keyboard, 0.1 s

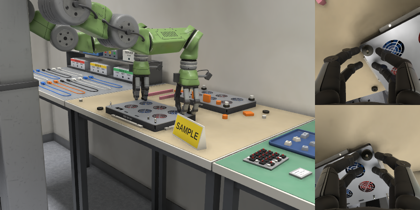R 106 339 1197, -3 100 -1, 31 0 -95, 32, tips 19 -25 147, 18 23 147, -18 17 145, -18 -18 145. L -69 339 1402, -3 100 0, 20 0 -98, 32, tips 18 24 147, 18 -24 147, -18 -18 145, -18 18 145. Base. Camera 382, 0 26 97, 100 -1 0

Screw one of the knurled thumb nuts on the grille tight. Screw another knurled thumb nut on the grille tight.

R> s1 q1 x1 thumb 0 0 -1 ring 0 -1 0 L> r1 q1 x1
